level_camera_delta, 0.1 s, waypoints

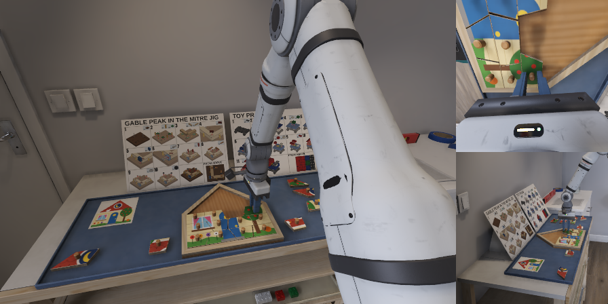R 88 506 561, 1 100 0, -28 0 96, 21. Camera 548, 0 47 89, 100 1 0

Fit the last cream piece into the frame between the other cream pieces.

R505485500500499500508
